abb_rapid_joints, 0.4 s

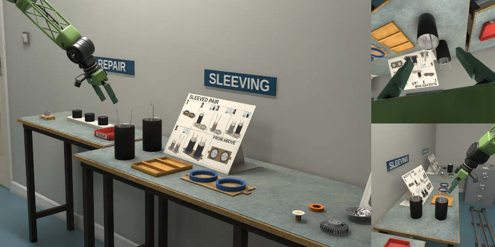R joints 7 12 121 37 26 -67, 722 -13 264, 44 21 -87, -49 87 -4, 104. Torso joints 514. Base. Camera 835 -2252 627, 10 97 -21, 100 -10 1
MoveAbsJ [6.5,12.4,121.1,36.7,25.6,-67.3], vmax, fine, tool0;
g_MoveTo 104.0;
Set_torso [514.3];
Set_base [0.0,0.0,0.0];

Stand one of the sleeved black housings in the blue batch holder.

MoveAbsJ [3.1,17.2,111.0,10.7,39.6,-40.9], vmax, fine, tool0;
